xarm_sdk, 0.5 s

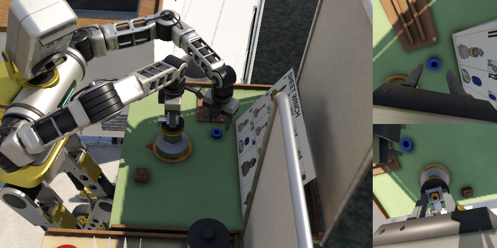R 393 117 147, 0 0 -100, 21 -98 0, 37. L 526 214 62, 0 0 -100, 95 -31 0, 58. Base. Camera 637 -815 1184, -14 66 -74, 97 25 3
right.set_servo_cartesian([392.7, 116.8, 147.0, 179.9, 0.1, 11.9])
right.set_gripper_position(288)
left.set_servo_cartesian([525.6, 213.6, 61.8, 179.8, 0.0, 71.7])
left.set_gripper_position(447)
base.move(0.0, 0.0, 0.0)

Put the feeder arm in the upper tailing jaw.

right.set_servo_cartesian([392.8, 116.7, 142.7, 179.9, 0.1, 11.9])
right.set_gripper_position(210)
base.move(-0.2, 0.0, 0.0)
